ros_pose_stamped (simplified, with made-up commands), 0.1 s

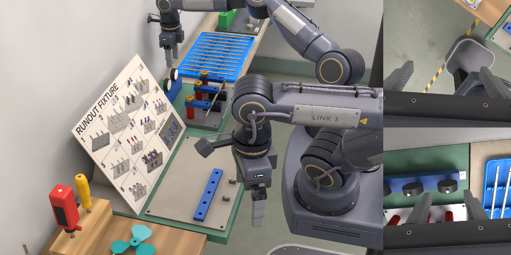R 637 -386 934, 0 0 -100, -3 -100 0, 54. L 210 414 1110, 0 0 -100, 42 -91 0, 110. Base. Camera 102 1078 1775, 25 -76 -59, -96 -28 -4
right_pose: {position: {x: 0.6374, y: -0.3865, z: 0.9337}, orientation: {x: 1.000, y: -0.013, z: 0.000, w: 0.001}}
right_gripper: {position: 0.0538}
left_pose: {position: {x: 0.2095, y: 0.4141, z: 1.1105}, orientation: {x: -0.976, y: -0.217, z: 0.001, w: 0.001}}
left_gripper: {position: 0.1100}
base: {forward: 0.0000, left: 0.0000, turn_left: 0.000}

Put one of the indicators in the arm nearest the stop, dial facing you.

right_pose: {position: {x: 0.6378, y: -0.3857, z: 0.9339}, orientation: {x: 1.000, y: -0.014, z: 0.001, w: 0.001}}
left_pose: {position: {x: 0.2096, y: 0.4141, z: 1.1104}, orientation: {x: -0.976, y: -0.217, z: 0.001, w: 0.000}}
base: {forward: 0.0001, left: -0.0001, turn_left: 0.000}
